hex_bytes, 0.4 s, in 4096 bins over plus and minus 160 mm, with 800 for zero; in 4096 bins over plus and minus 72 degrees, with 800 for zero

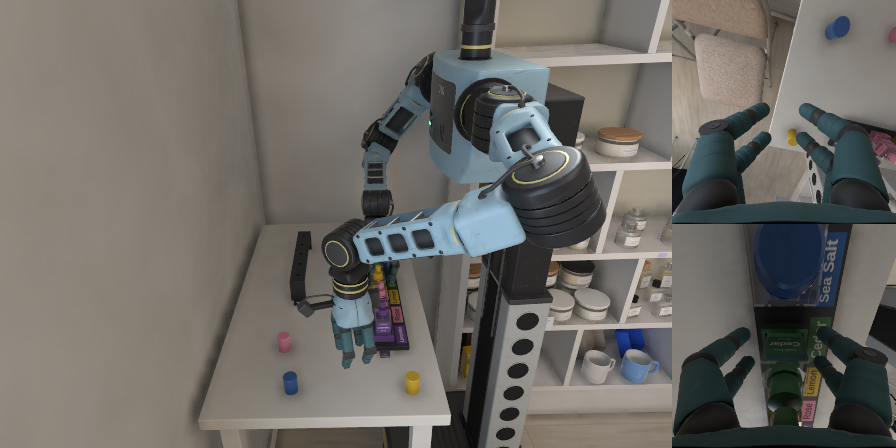R 83 705 1050, 1 100 0, 100 -1 -1, 69, tips 18 -43 131, 19 42 131, -19 43 131, -19 -43 131. L 7 576 616, 0 100 0, -23 0 97, 30, tips 19 23 131, 19 -23 131, -19 -22 131, -19 22 131. Base. Camera 741, -2 46 89, 100 4 0

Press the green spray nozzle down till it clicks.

8048008CB8008008006148008008008008008008008008008008008007FB8017FD800800800BBC800800800800800800800800800800800800800800800
